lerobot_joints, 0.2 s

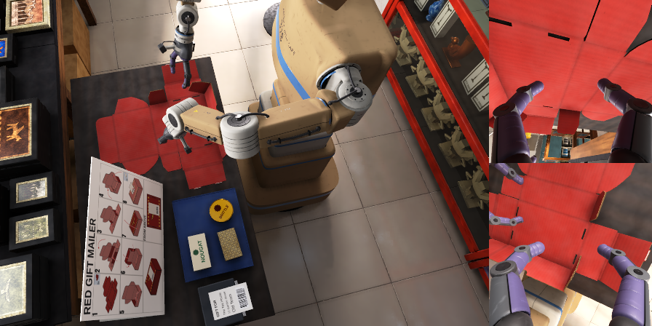R joints 108 22 -111 106 -53 -5 -113, 448 -94 141, 27 29 -92, 31 -93 -20, 73, tips 0 -44 144, 0 46 146. L joints 97 11 -120 71 -42 17 -4, 494 80 57, 8 -35 -93, 95 32 -4, 76, tips 0 46 146, 0 -46 147. Torso joints 405. Base. Camera 441 700 1191, -13 -38 -92, -97 23 4
{"right_j1.pos": 108.2, "right_j2.pos": 22.3, "right_j3.pos": -111.0, "right_j4.pos": 106.1, "right_j5.pos": -52.6, "right_j6.pos": -4.9, "right_j7.pos": -113.0, "right_grip.pos": 58, "right_thumb_x.pos": 0.0, "right_thumb_y.pos": -44.1, "right_thumb_z.pos": 144.5, "right_index_x.pos": 0.0, "right_index_y.pos": 45.9, "right_index_z.pos": 145.8, "left_j1.pos": 96.8, "left_j2.pos": 11.3, "left_j3.pos": -119.7, "left_j4.pos": 71.2, "left_j5.pos": -42.0, "left_j6.pos": 16.9, "left_j7.pos": -3.7, "left_grip.pos": 60, "left_thumb_x.pos": 0.0, "left_thumb_y.pos": 46.3, "left_thumb_z.pos": 146.1, "left_index_x.pos": 0.0, "left_index_y.pos": -46.0, "left_index_z.pos": 147.0, "t1.pos": 405.2, "forward.pos": 0.0, "left.pos": 0.0, "turn_left.pos": 0.0}

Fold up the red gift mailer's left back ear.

{"right_j1.pos": 106.0, "right_j2.pos": 13.7, "right_j3.pos": -113.5, "right_j4.pos": 105.3, "right_j5.pos": -49.1, "right_j6.pos": -13.5, "right_j7.pos": -118.7, "right_grip.pos": 60, "right_thumb_x.pos": 0.0, "right_thumb_y.pos": -47.2, "right_thumb_z.pos": 146.5, "right_index_x.pos": 0.0, "right_index_y.pos": 45.8, "right_index_z.pos": 146.4, "left_j1.pos": 97.0, "left_j2.pos": 14.4, "left_j3.pos": -115.5, "left_j4.pos": 76.4, "left_j5.pos": -48.1, "left_j6.pos": 8.6, "left_j7.pos": 14.7, "left_grip.pos": 60, "left_thumb_x.pos": 0.0, "left_thumb_y.pos": 45.8, "left_thumb_z.pos": 146.4, "left_index_x.pos": 0.0, "left_index_y.pos": -45.3, "left_index_z.pos": 146.7, "t1.pos": 405.8, "forward.pos": -0.1, "left.pos": 0.0, "turn_left.pos": 0.0}
